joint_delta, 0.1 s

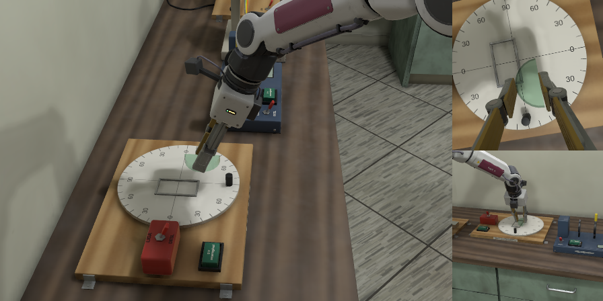R joints -5 43 82 23 39 -56, 691 131 86, 28 28 -92, 71 -71 0, 34. Camera 49 597 711, 61 -50 -61, -64 -77 -1

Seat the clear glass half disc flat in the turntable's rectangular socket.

R455523474487487552492
